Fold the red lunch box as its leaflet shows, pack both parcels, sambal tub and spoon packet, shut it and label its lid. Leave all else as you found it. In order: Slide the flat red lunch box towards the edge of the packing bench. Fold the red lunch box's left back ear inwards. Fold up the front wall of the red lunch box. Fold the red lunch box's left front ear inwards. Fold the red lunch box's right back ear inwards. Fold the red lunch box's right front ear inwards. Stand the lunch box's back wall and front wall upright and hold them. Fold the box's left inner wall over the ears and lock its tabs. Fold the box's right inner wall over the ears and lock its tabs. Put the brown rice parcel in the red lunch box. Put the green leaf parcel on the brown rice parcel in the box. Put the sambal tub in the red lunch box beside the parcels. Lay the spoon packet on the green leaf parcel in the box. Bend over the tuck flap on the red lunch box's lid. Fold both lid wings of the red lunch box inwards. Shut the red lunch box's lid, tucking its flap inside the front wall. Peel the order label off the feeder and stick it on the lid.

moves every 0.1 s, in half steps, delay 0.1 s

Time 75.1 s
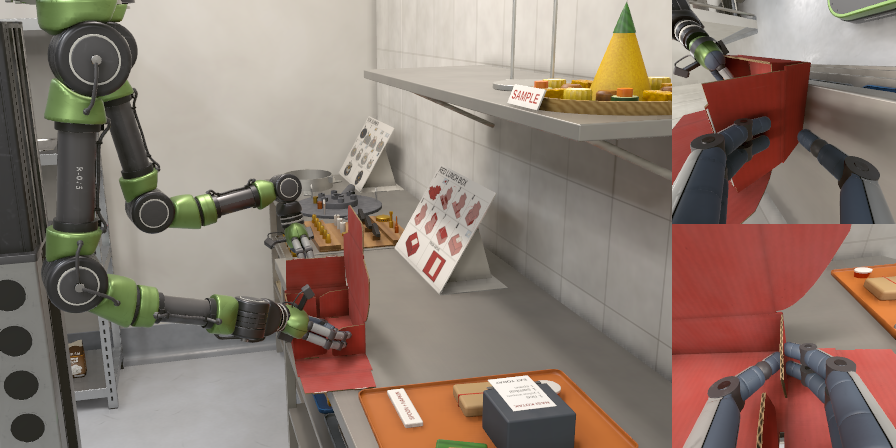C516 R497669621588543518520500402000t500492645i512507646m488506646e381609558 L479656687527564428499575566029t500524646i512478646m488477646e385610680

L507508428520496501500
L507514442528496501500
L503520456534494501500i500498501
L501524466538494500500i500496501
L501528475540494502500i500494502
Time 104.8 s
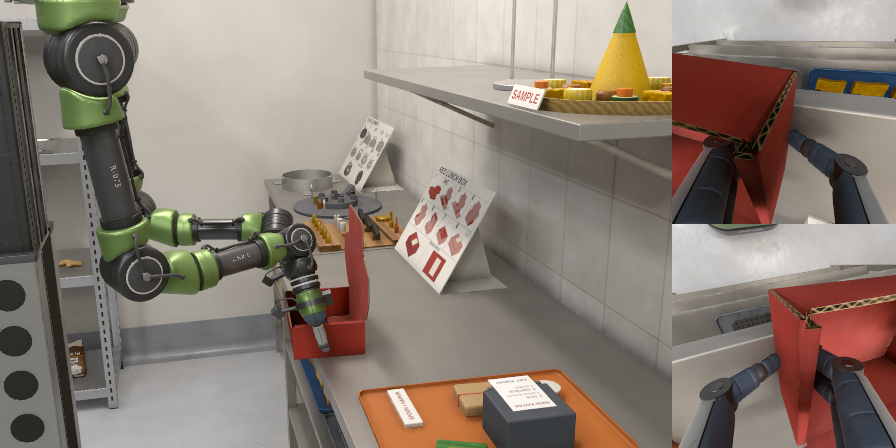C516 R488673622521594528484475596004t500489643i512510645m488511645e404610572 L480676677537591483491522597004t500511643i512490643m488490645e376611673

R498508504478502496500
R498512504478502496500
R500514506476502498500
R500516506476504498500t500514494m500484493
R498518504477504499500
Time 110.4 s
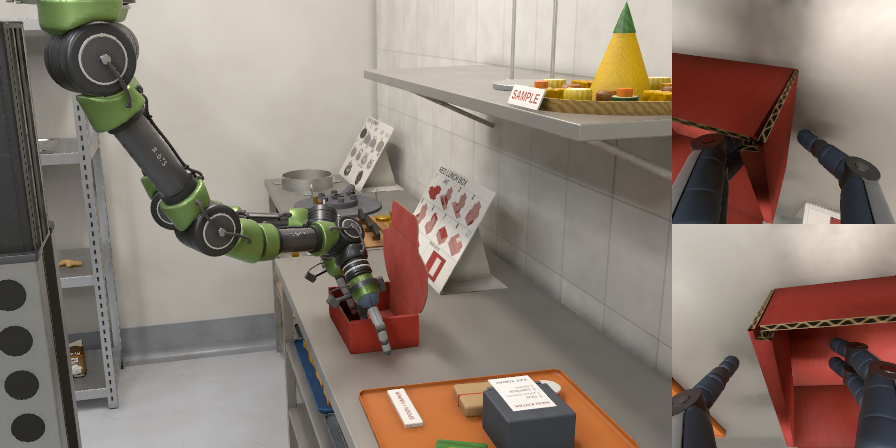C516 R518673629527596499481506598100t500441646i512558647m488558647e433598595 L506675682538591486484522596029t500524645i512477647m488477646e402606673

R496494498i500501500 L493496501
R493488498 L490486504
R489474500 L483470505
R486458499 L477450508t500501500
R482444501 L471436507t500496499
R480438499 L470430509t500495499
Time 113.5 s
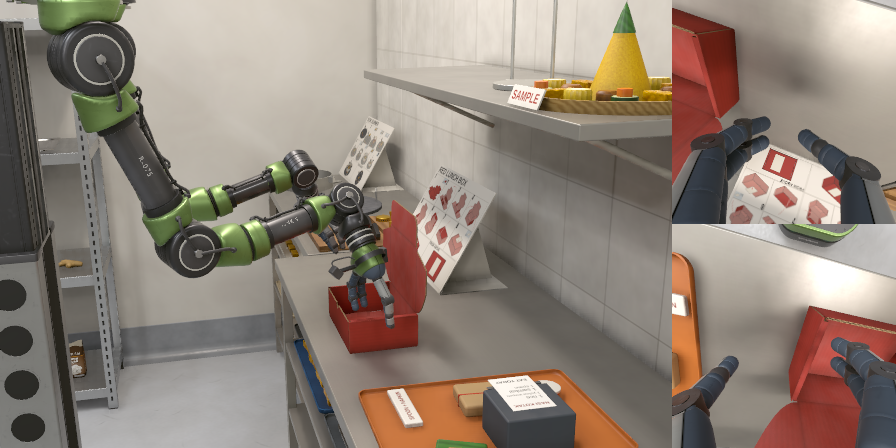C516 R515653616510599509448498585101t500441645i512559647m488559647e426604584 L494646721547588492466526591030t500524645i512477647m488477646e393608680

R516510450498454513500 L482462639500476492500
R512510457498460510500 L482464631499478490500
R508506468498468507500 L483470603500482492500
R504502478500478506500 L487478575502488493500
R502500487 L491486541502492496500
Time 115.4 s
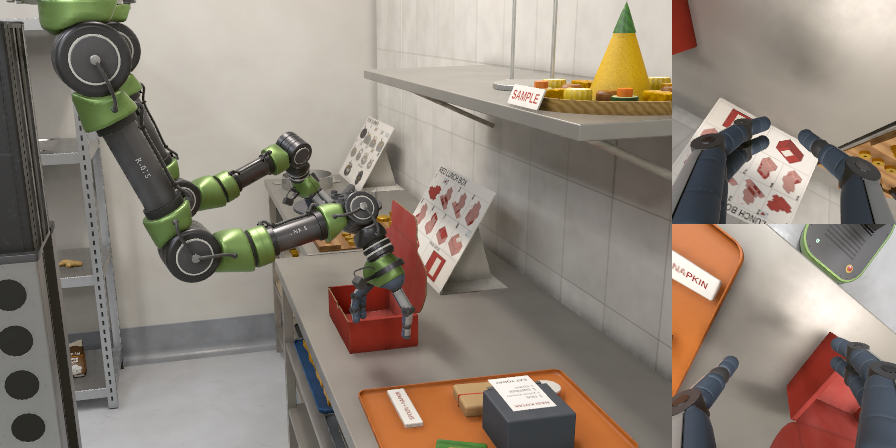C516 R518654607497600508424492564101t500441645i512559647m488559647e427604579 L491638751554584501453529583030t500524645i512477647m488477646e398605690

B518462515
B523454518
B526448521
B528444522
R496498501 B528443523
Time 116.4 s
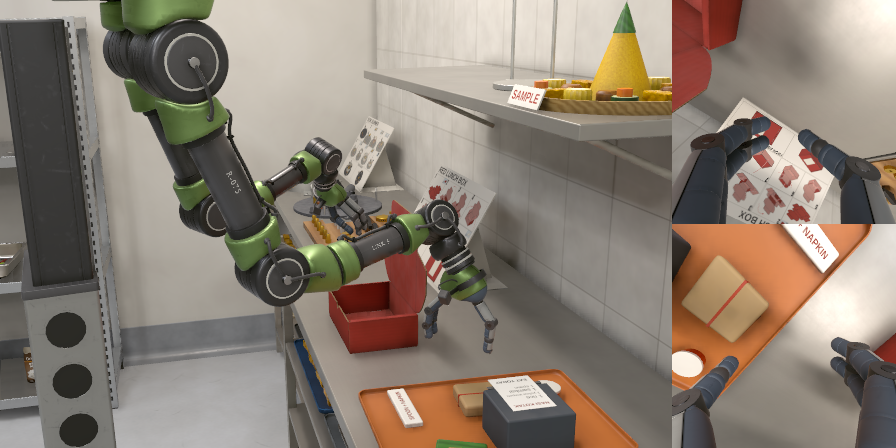C516 R556655586495600508415492553101t500441645i512559647m488559647e469605546 L509638725553585508442529576030t500524645i512477647m488477646e425605652

B509483507
B503493503
hold
hold
hold
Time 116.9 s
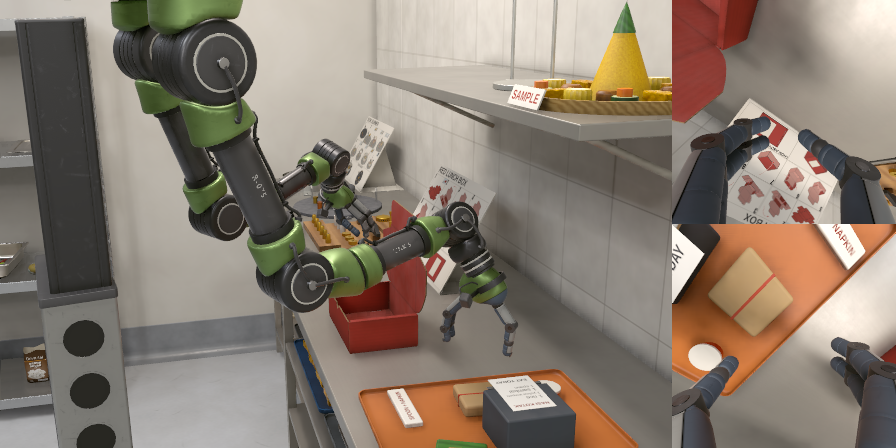C516 R562655583495600508414492551101t500441645i512559647m488559647e476605541 L512638721552585510440529575030t500524645i512477647m488477646e430605646

hold
hold
hold
hold
hold
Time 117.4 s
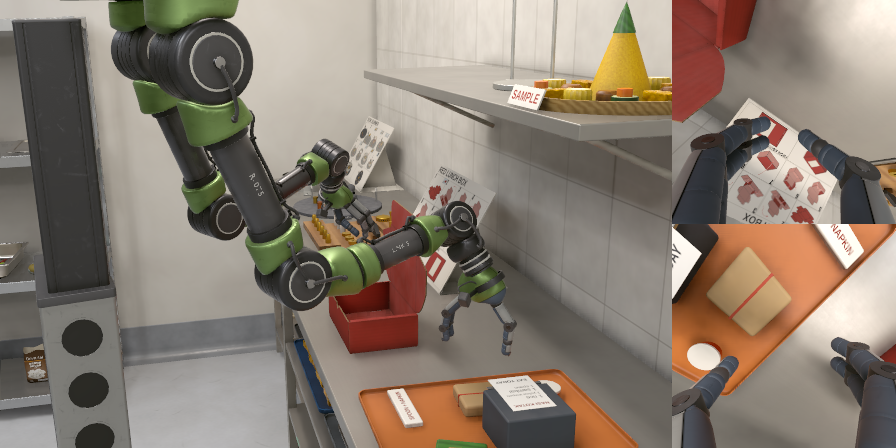C516 R562655583495600508414492551101t500441645i512559647m488559647e477604541 L512638721552585509440529575030t500524645i512477647m488477646e430605647

R496498498
R499500493500494500500
R499502484500484500500
R500506467500470500500
R499510455499456499500
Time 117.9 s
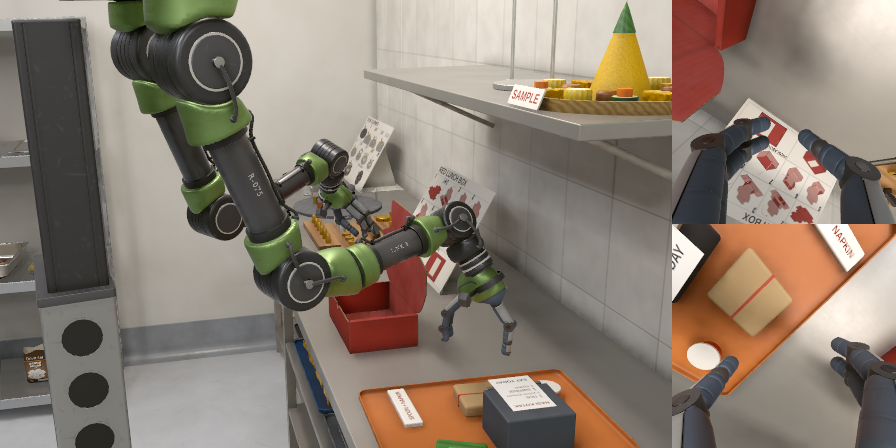C516 R562655583495600508413492548101t500441645i512559647m488559647e476605541 L511638722553585509440529575030t500524645i512477647m488477646e430605647

R499514443497444497500
R498516439496438493500
R495518439495438491500
R494516440493444490500
R493512452493456490500
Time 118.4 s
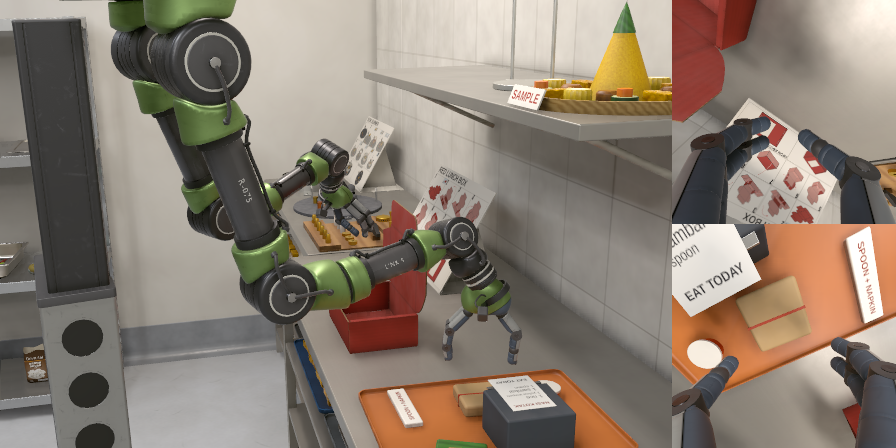C516 R562658572495600503401495513101t500441645i512559647m488559647e470608534 L511638721553585509440529575030t500524645i512477647m488477646e430605647

R494506464496468490500
hold
hold
hold
hold
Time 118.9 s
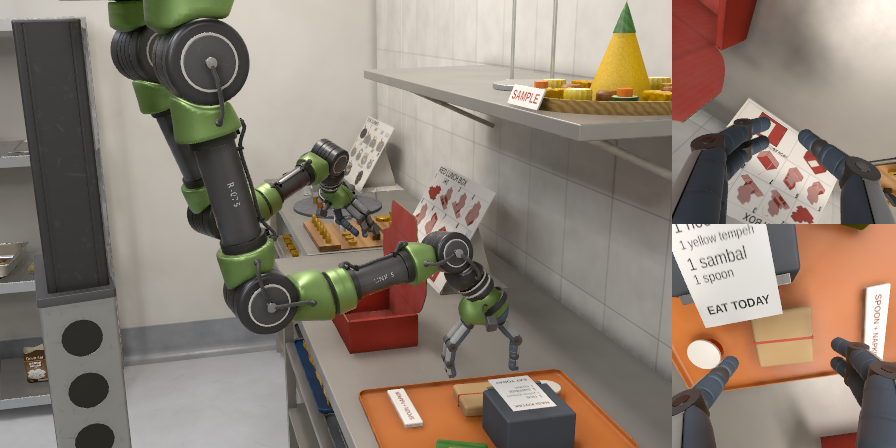C516 R561660565500600500400500491101t500441645i512559647m488559647e464609530 L511638721553585509440529575030t500524645i512477647m488477646e430605647

hold
R497506503500498500500
R497514508500494500500
R494530520500490500500
R493542528500488500500 L499498499
R492548524500490500500
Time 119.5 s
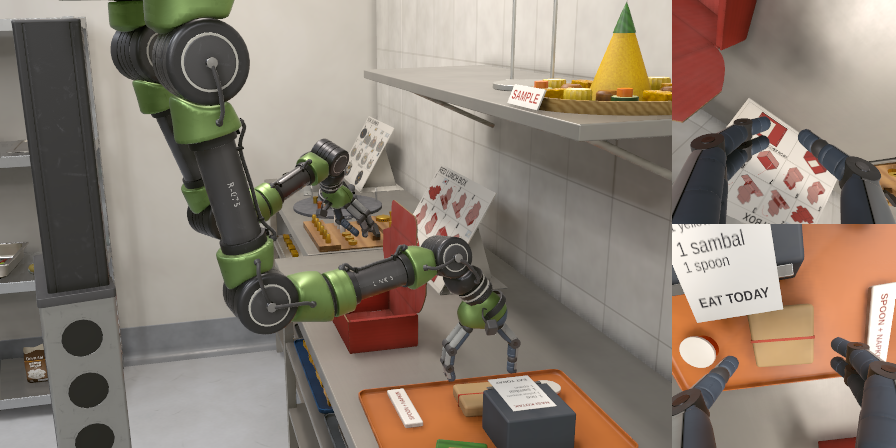C516 R561663567500600500401500487101t500440645i512559647m488559647e464609530 L512638721553585509440529575030t500524645i512477647m488477646e430605647

R495550515
R497546506
R497542500
R499534499
R499524499
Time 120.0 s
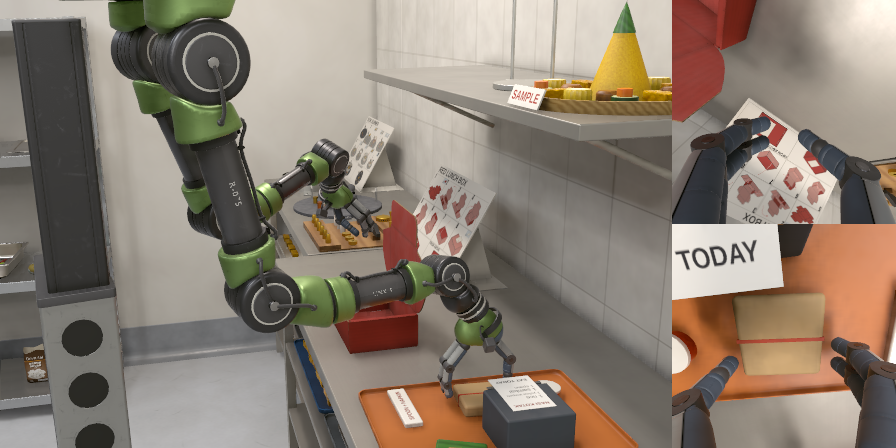C516 R560672570500600500401500484101t500441645i512559647m488559647e465609531 L512638722553585509440529575030t500524645i512477647m488477646e430605647

R499514499
hold
hold
hold
Rt500504500i500496500m500496500
Rt500505500m500495500
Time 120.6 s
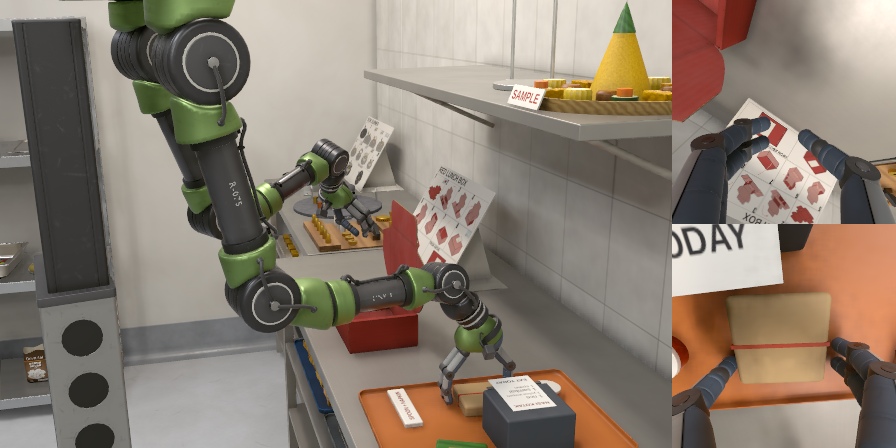C516 R560675570500600500401500484101t500441645i512559647m488559647e465609531 L512638722553585509440529575030t500524645i512477647m488477646e430605647

Rt500505500i500495500
Rt500505500i500495500m500495500
Rt500505500i500495500m500495500
Rt500505500i500495500m500495500
Rt500501500i500499500m500495500
Rt500502500i500499500m500499500
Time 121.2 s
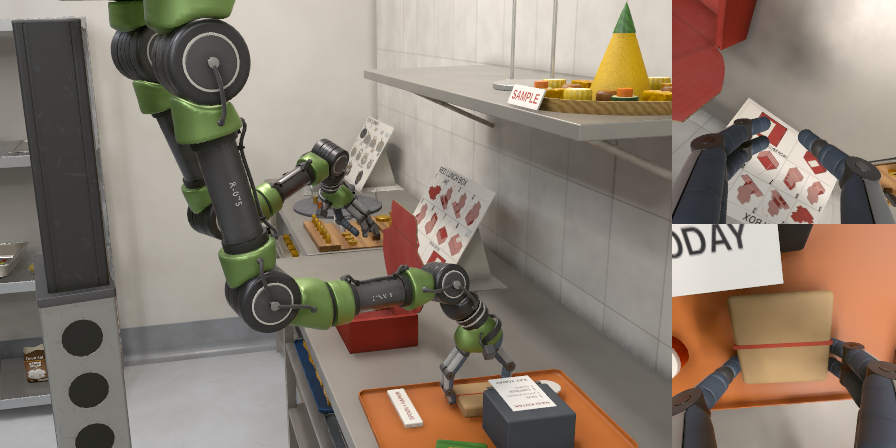C516 R560675570500600500401500484086t500448645i512552647m488551647e465609531 L512638722553585509440529575030t500524645i512477647m488477646e430605647

Rt500507500i500496500m500496500
Rt500511500i500492500m500494500
R499496499t500512500i500491500m500492500
R499490499t500512500i500490500m500491500
R499480499
R494464503m500491500
R484448512501500501500
R452442542506498503500
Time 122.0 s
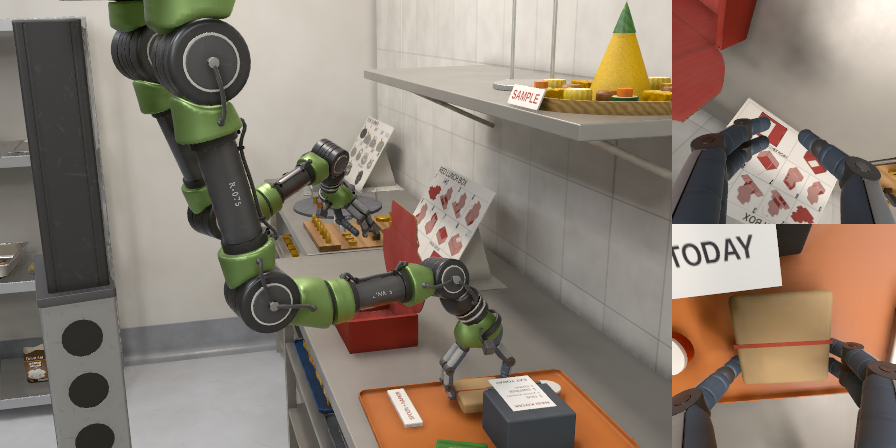C516 R560672570500600500401500484085t500449645i512552646m488551646e465609531 L512638721553585509440529575030t500524645i512477647m488477646e430605647

R417444572508496506500
R390444591505490506500
R379440596500484506500
R377436597491478502500
R380434600486472497500
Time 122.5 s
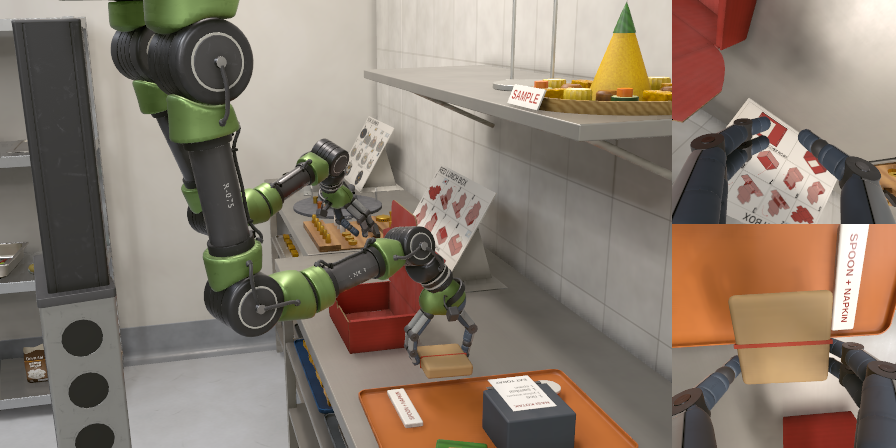C516 R542660586497600502402498478085t500449645i512552646m488551646e457610530 L511638722553585509440529575030t500524645i512477647m488477646e430605647

R387438607482466492500
R395444616483462491500
R409458631488462492500
R421474644492464494500
R437494653497468497500
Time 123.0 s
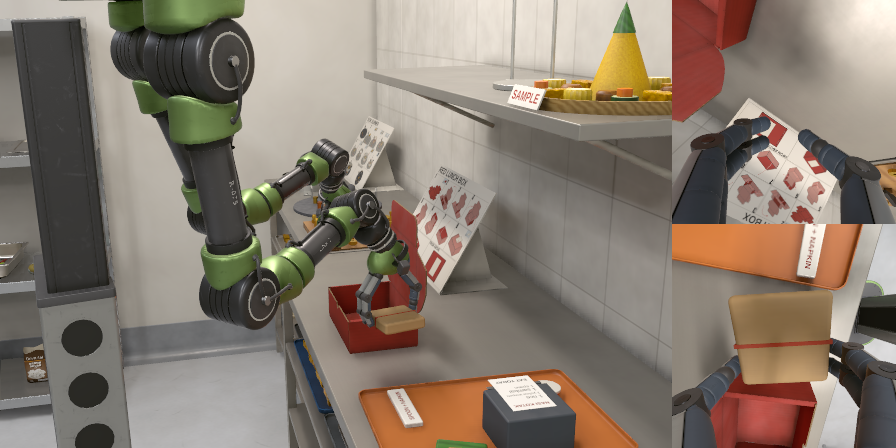C516 R521649609503600491410499455085t500449645i512552646m488551646e456610534 L512638722553585509440529575030t500524645i512477647m488477646e430605647

R451506657501472501500
R468516660506476503500
R481522659510478505500
R493524654511480506500
R500522644512484508500
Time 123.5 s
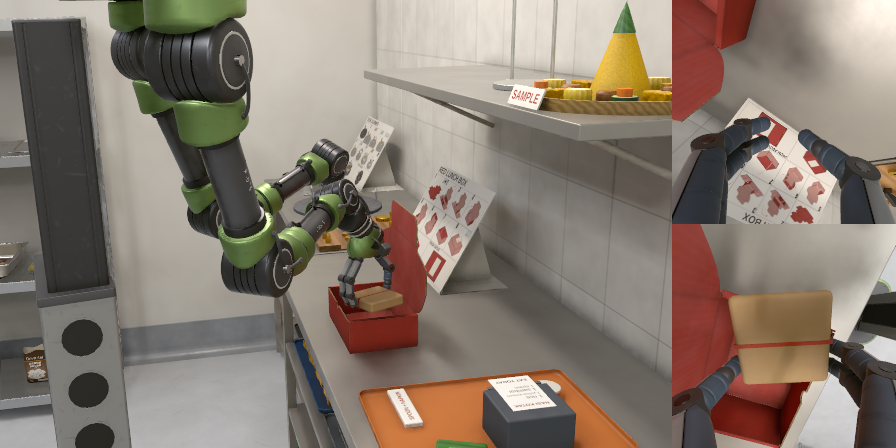C516 R513652642504600493421499439085t500449645i512552646m488551646e461605554 L512638722553585509440529575030t500524645i512477647m488477646e430605647

R504516616512488508500
R504510584511492506500
R504504545
R502500520
hold
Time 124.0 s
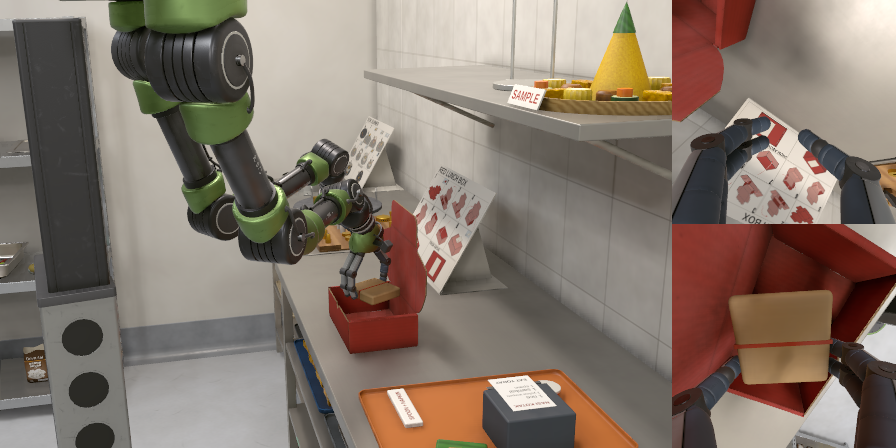C516 R513655663500600499425500434085t500449645i512552646m488551646e467596570 L512638722553585509440529575030t500524645i512477647m488477646e430605647

hold
hold
hold
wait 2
R500496494
hold
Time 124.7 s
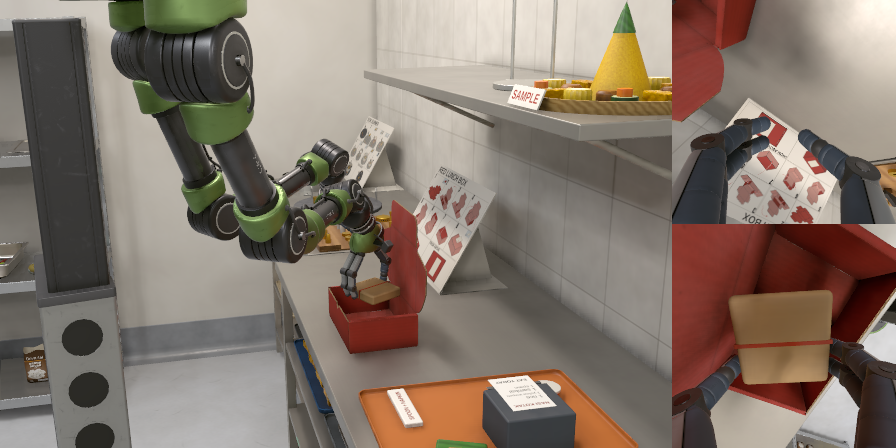C516 R513655663500600500425500434085t500449645i512552646m488551646e467595571 L512638722553585509440529575030t500524645i512477647m488477646e430605647

hold
R500498497
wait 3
R497498503500496500500
R494502511500490500500
R489508521500480500500
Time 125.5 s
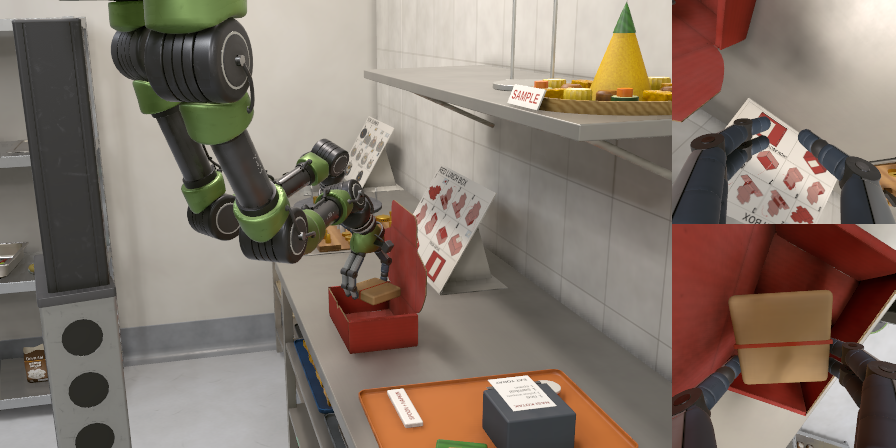C516 R513655663500600500425500433085t500449645i512552646m488551646e467595571 L512638722553585509440529575030t500524645i512477647m488477646e430605647

R486518529500474500500
R489540524500478500500
R492562512
R497576503
R497576497
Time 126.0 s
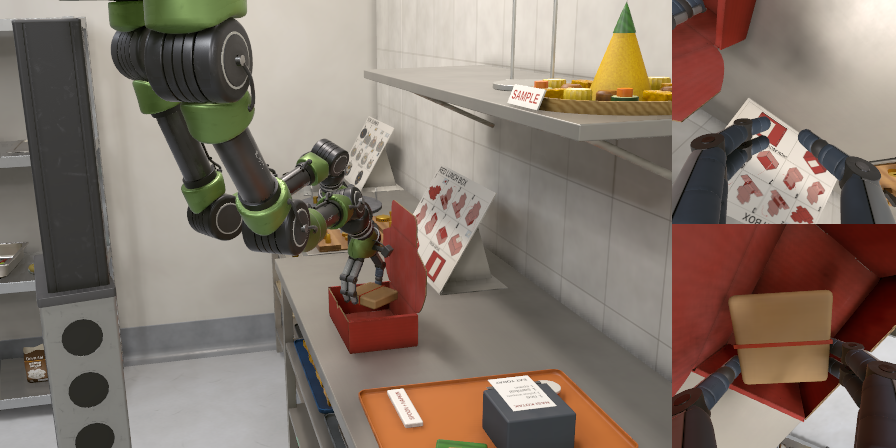C516 R512661668500600499435499424085t500449645i512552646m488551646e469592575 L512638722553585509440529575030t500524645i512477647m488477646e430605647

R499562496
R499544496
R499528496
R499516499
hold
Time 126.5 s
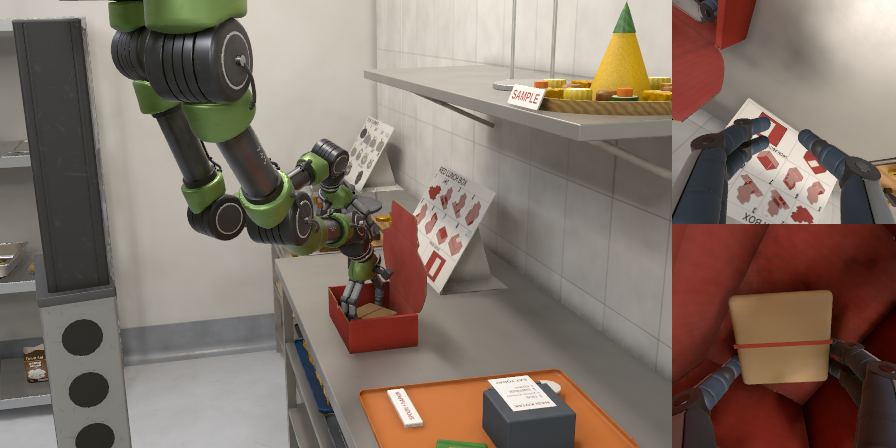C516 R512674668500600500436499423085t500449645i512552646m488551646e470590578 L512638722553585509440529575030t500524645i512477647m488477646e430605647

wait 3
R499498496t500509500i500493500m500493500
Rt500503500i500498500m500498500
Rt500499500i500501500m500501500
Rt500498500i500502500m500502500
Rt500497500i500503500m500503500
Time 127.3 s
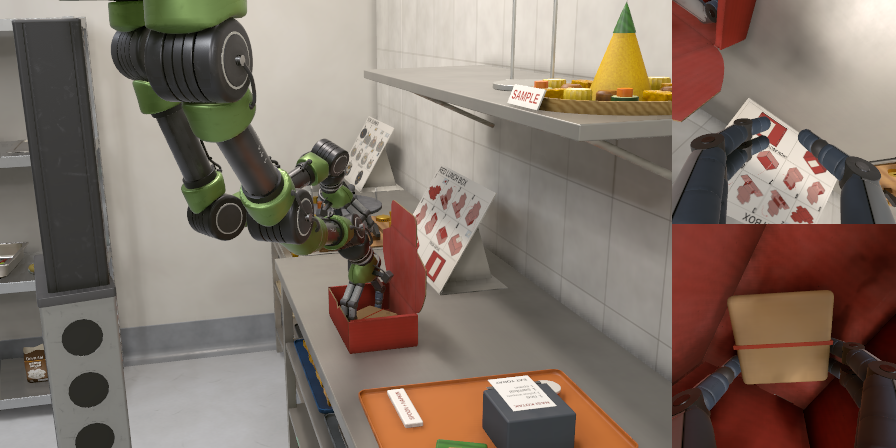C516 R512675668500600500436500423087t500448645i512552646m488552646e470589579 L512638722553585509440529575030t500524645i512477647m488477646e430605647

Rt500496500i500504500m500504500
Rt500495500i500504500m500504500
Ri500502500
Rt500498500
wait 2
R497490497
R497478497
R497458497
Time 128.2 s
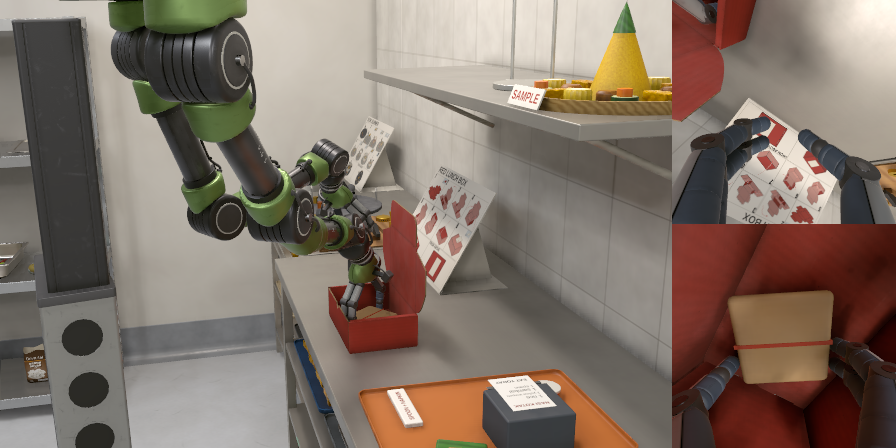C516 R512675668500600500436500424097t500442645i512557646m488556646e470589579 L512638722553585509440529575030t500524645i512477647m488477646e430605647

R500438497
R500422497
R500418497
R499430499
R497450497
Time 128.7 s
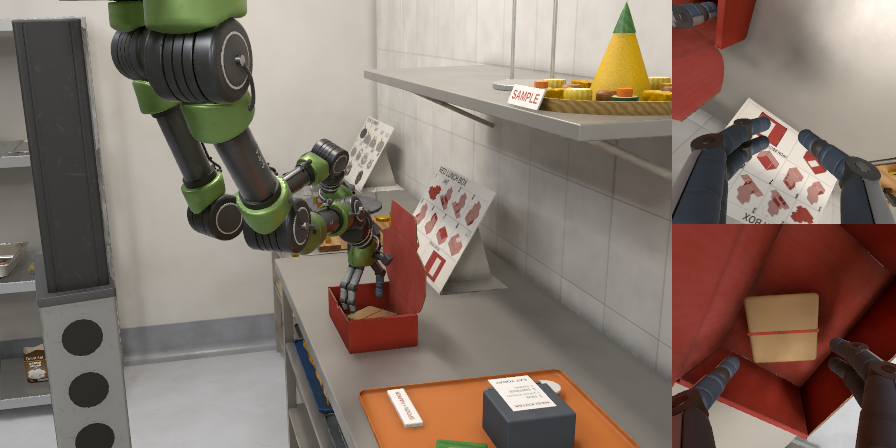C516 R512663668500600500436500424097t500442645i512557646m488556646e469592575 L512638722553585509440529575030t500524645i512477647m488477646e430605647

R497472497
hold
hold
R500496497
hold
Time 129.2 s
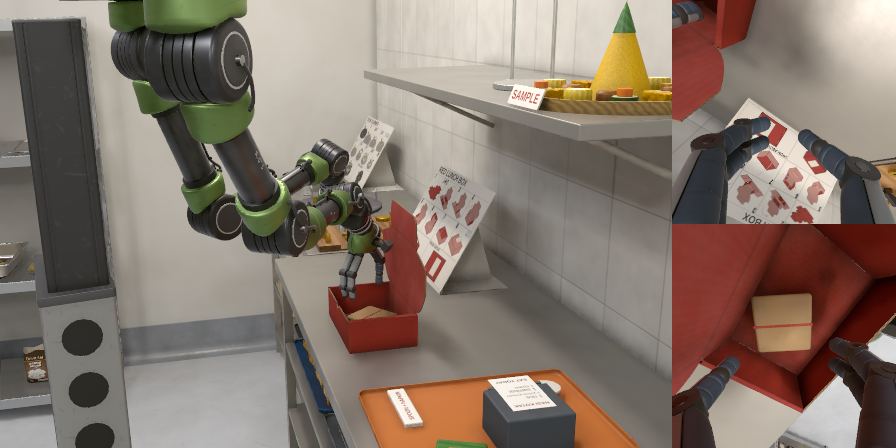C516 R511657668500600500436500424097t500442645i512557646m488556646e468593574 L512638722553585509440529575030t500524645i512477647m488477646e430605647

hold
R499496482500506500500t500510500i500491500m500491500
R499492463499514501500t500513500i500487500m500487500
R497486429494530503500t500513500i500487500m500487500
R498480401491542502500t500511500i500488500m500489500
R499476375490554501500t500505500i500497500m500497500
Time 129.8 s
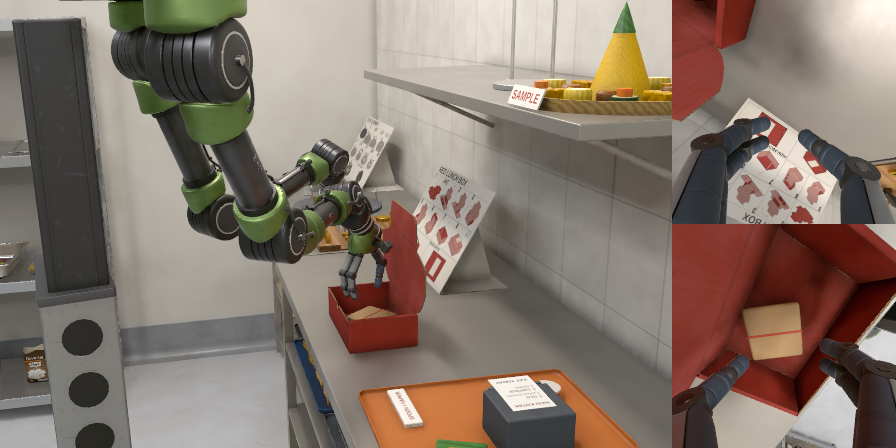C516 R511656661499600498428498430073t500454645i512545646m488545646e467596571 L512638722553585509440529575030t500524645i512477647m488477646e430605647

R502474364490560501500t500503500i500497500m500497500
R506474359492564500500t500502500i500498500m500498500
R510476357493564498500t500506500i500495500m500495500
R514480356493566498500t500502500i500499500m500499500
R517484353496566498500t500506500i500496500m500496500
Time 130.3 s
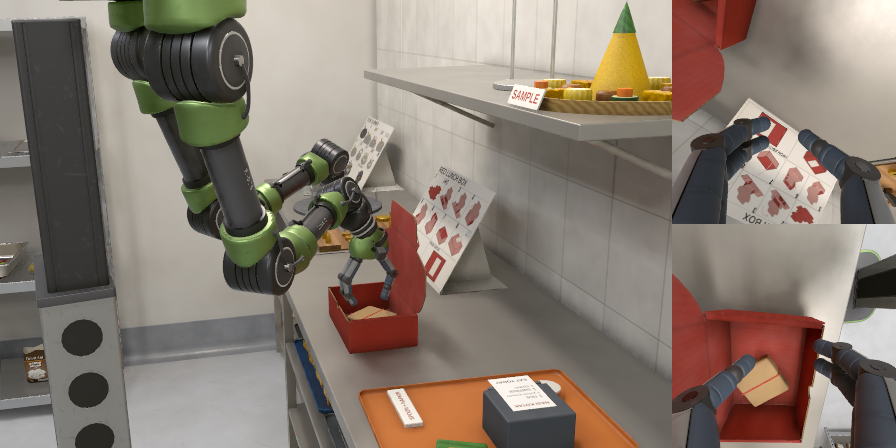C516 R513651634497600494406495466061t500461645i512539646m488539646e462604555 L512638722553585509440529575030t500524645i512477647m488477646e430605647

R520490354496566498500t500499500i500500501m500500501
R524494352496566498500i500500501m500500501
R528500354496566498500i500501500m500501500
R531506354497566497500
R534512357497566497500
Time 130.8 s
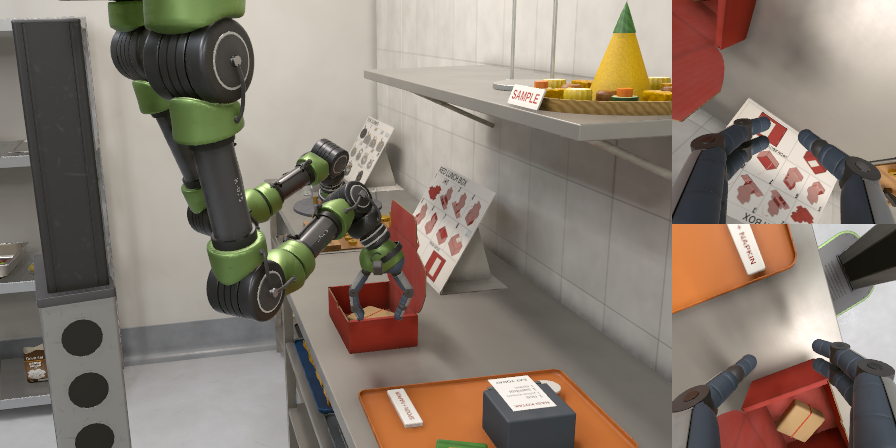C516 R517649605495600494401496513060t500461645i512539647m488539647e458609539 L512638722553585509440529575030t500524645i512477647m488477646e430605647

R535516358499566496500
R537518363499568496500
R539522366502570496500
R542520371502572496500
R547520377503572494500
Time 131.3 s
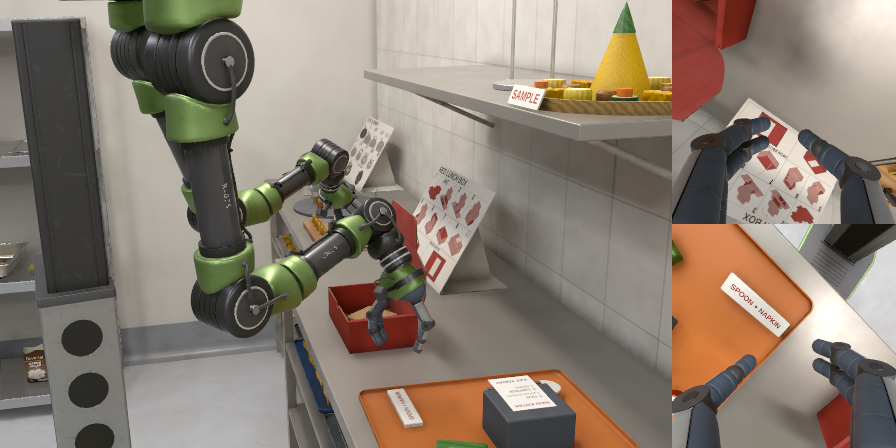C516 R525653576495600498418497558060t500461645i512539647m488539647e453611529 L512638722553585509440529575030t500524645i512477647m488477646e430605647

R550518383502574493500
R551516387502574493500
R550514389500576494500
R548514387502576496500
R544516383500576497500
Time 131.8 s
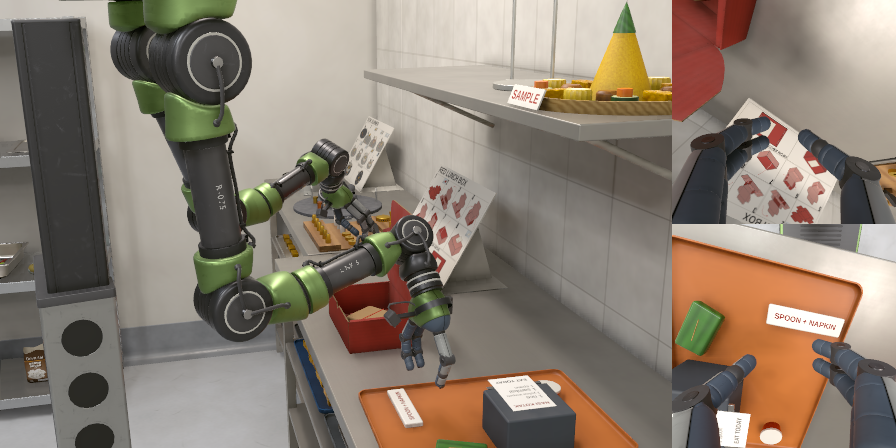C516 R536656553499600502459498591060t500461645i512539647m488539647e454611526 L512638722553585509440529575030t500524645i512477647m488477646e430605647

R540516381499574499500
R532514381497572500500
R524514385496566501500
R515510404496554501500
R508506430496540501500
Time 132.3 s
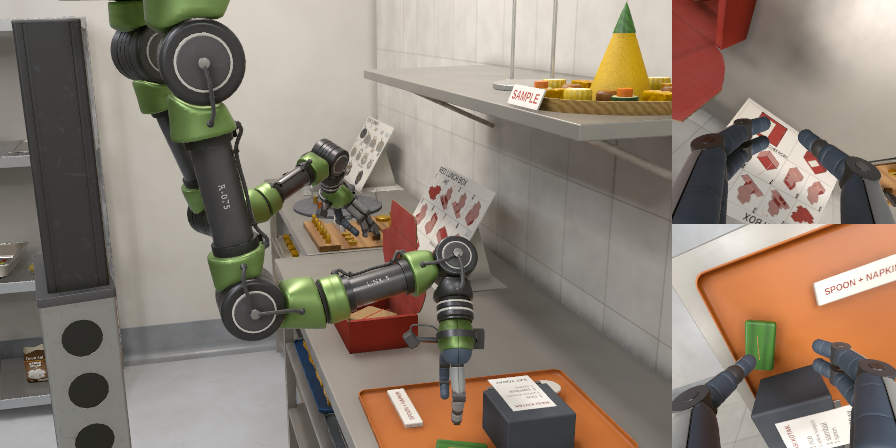C516 R543660529500600502509498600060t500461645i512539647m488539647e460610526 L512638721553585509440529575030t500524645i512477647m488477646e430605647

R503502459
hold
R497500494499504499500
hold
hold
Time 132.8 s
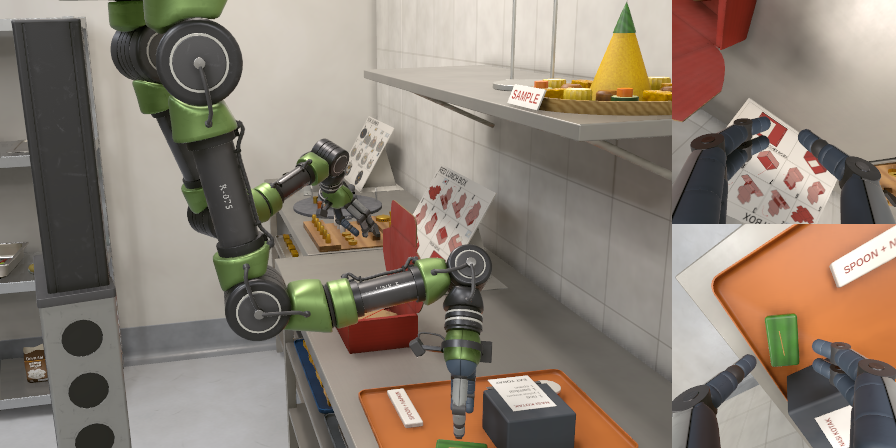C516 R544660522500600500522500597060t500461645i512539647m488539647e463610525 L512638721553585509440529575030t500524645i512477647m488477646e430605647

hold
R497510500
R497522500
R496542501
R493558501500502500500
R493562501
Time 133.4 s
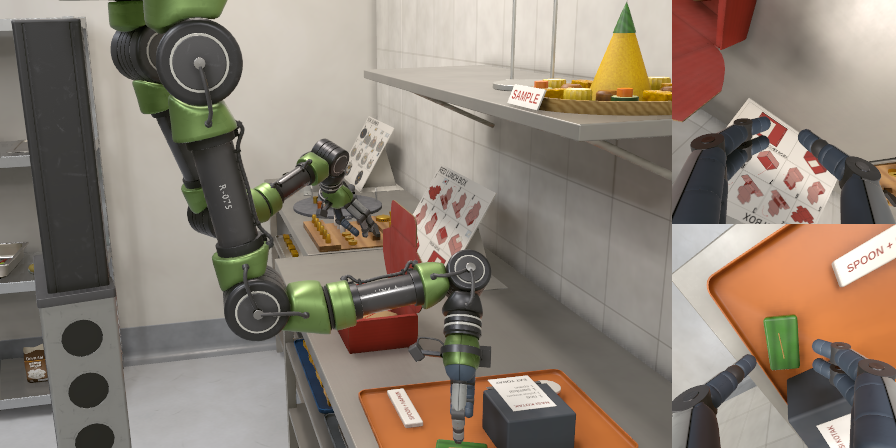C516 R544664522500600500523500597060t500461645i512539647m488539647e463610525 L512638721553585509440529575030t500524645i512477647m488477646e430605647

R494558500
R497544500
R497530500
R499516499
hold
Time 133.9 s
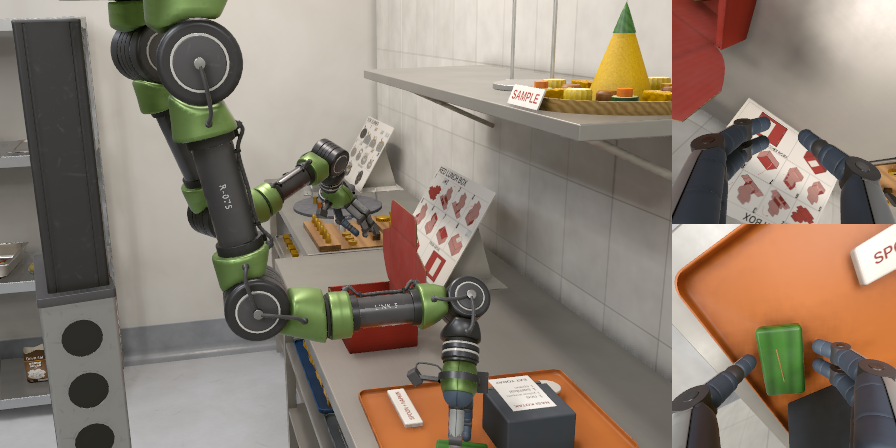C516 R543675523500600500523500597060t500461645i512539647m488539647e463610526 L512638721553585509440529575030t500524645i512477647m488477646e430605647

hold
hold
Rt500505500i500495500m500495500
hold
hold
Rt500505500i500495500m500495500
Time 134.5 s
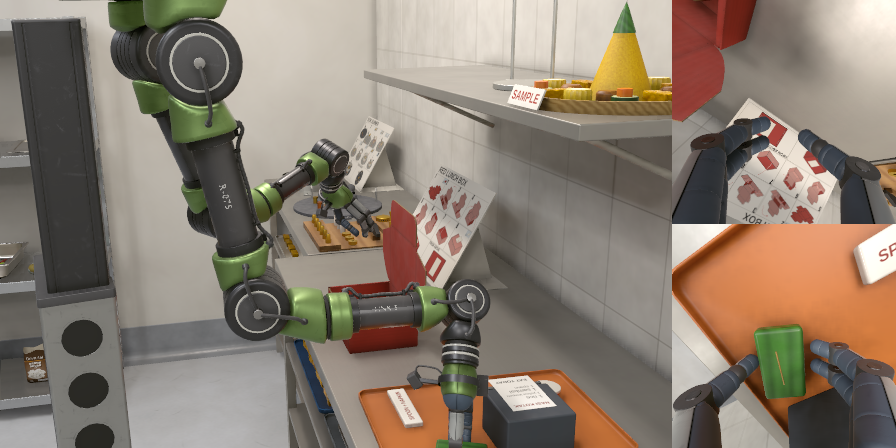C516 R544675523500600500523500597054t500465645i512536647m488536647e463610526 L512638722553585509440529575030t500524645i512477647m488477646e430605647

R497500500t500505500i500495500m500495500
Ri500495500m500495500
Rt500505500i500495500m500495500
Rt500499500i500495500m500495500
Rt500502500i500498500m500498500
Rt500506499i500496499m500496499
Rt500511498i500494499m500494499
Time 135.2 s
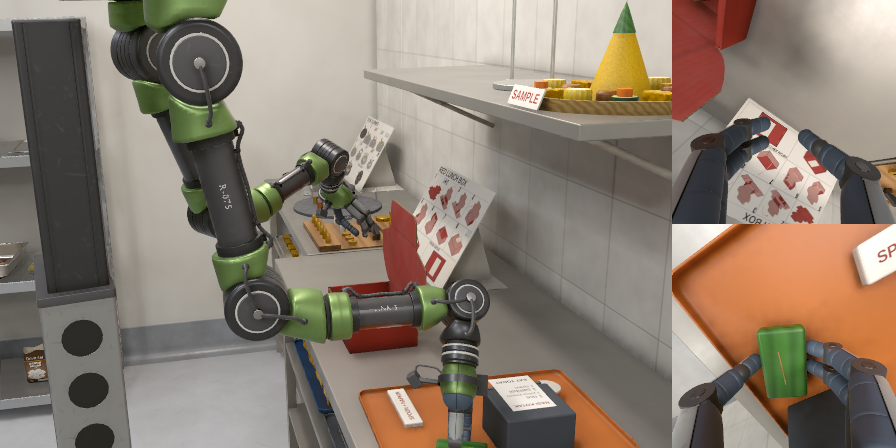C516 R543675523500600500523500597044t500469645i512531647m488531647e463610526 L512638722553585509440529575030t500524645i512477647m488477646e430605647

Rt500511497
R499496499t500511497i500492498m500492498
R499490499
R500476500m500491498
R500458500t500509498
R495452521499486499500
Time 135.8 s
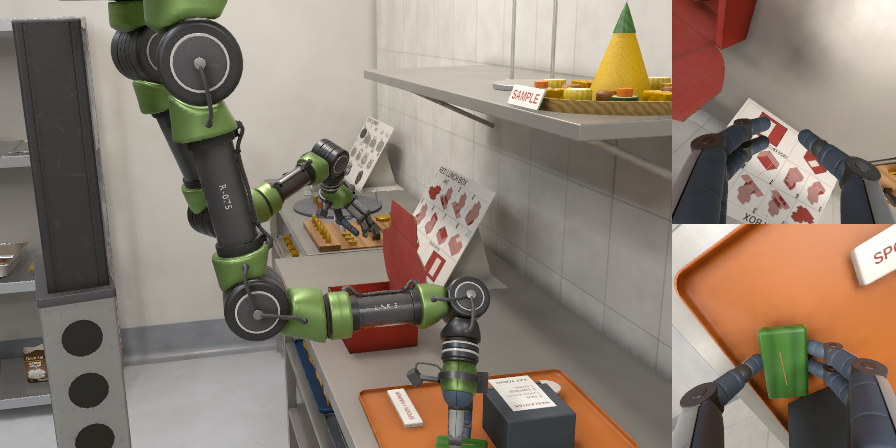C516 R544673523500600500523500597043t500471645i512531646m488531647e463610526 L512638721553585509440529575030t500524645i512477647m488477646e430605647

R486454556495464494500
R480462590492444491500
R473466609490432490500
R468466619493430493500
R464466623496430496500
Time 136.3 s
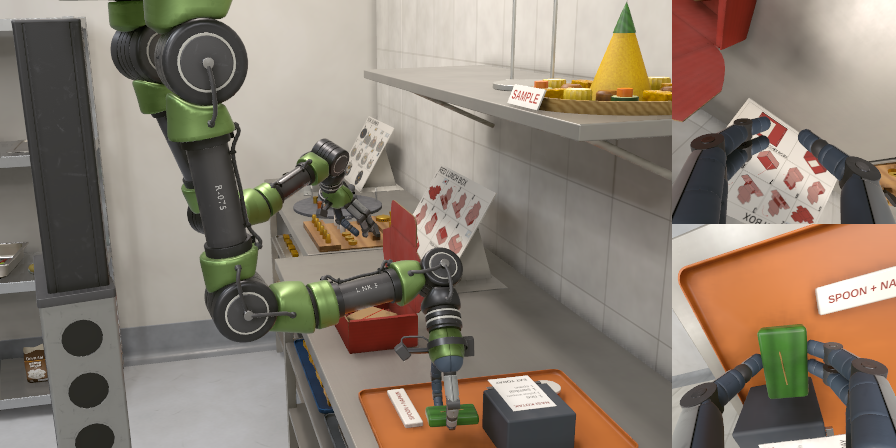C516 R541665537505600496493504600043t500470645i512531646m488531647e457610526 L512638721553585509440529575030t500524645i512477647m488477646e430605647

R461466626499432499500
R457468627499432501500
R454470627500434503500
R451470630501434504500
R450470628501434507500
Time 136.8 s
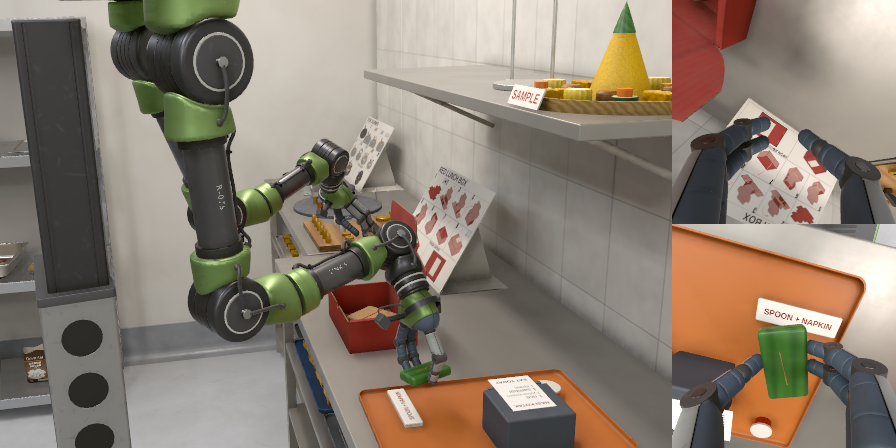C516 R533658563507600497447507585043t500470645i512531646m488531647e452611526 L512638721553585509440529575030t500524645i512477647m488477646e430605647

R447470628501434507500
R447470628500434506500
R448472627500434503500
R450474625499432501500
R453476623497430497500
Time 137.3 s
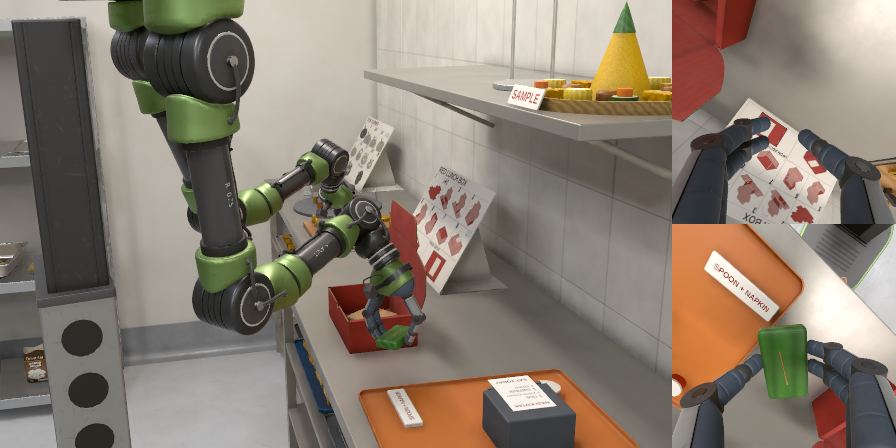C516 R522653590505600498414505551043t500470645i512531646m488531647e454610530 L512638722553585509440529575030t500524645i512477647m488477646e430605647

R458480623496428496500
R463486622496428496500
R471492622494428497500
R477500622496428498500
R484506624496428501500
